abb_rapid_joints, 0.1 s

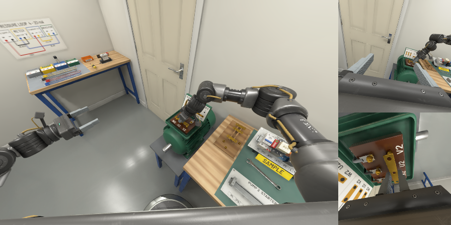R joints 80 25 -93 93 -63 -18 -69, 586 -103 86, 27 25 -93, -68 74 0, 19. L joints -9 50 20 120 -41 13 -119, 490 348 263, 71 -71 -7, -70 -71 4, 110. Torso joints 813. Camera 130 -3 658, 68 -3 -74, -4 -100 0
T_ROB_R: MoveAbsJ [79.6,24.5,-92.8,93.1,-62.8,-18.5,-69.4], vmax, fine, tool0;
T_ROB_R: g_MoveTo 19.0;
T_ROB_L: MoveAbsJ [-9.4,50.2,20.1,120.1,-40.6,13.5,-119.1], vmax, fine, tool0;
T_ROB_L: g_MoveTo 110.0;
Set_torso [813.0];

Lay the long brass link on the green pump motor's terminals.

T_ROB_R: MoveAbsJ [79.8,24.0,-93.0,92.5,-63.4,-18.0,-69.2], vmax, fine, tool0;
T_ROB_R: g_MoveTo 0.0;
T_ROB_L: MoveAbsJ [-9.4,50.2,20.0,120.0,-40.6,13.5,-119.1], vmax, fine, tool0;
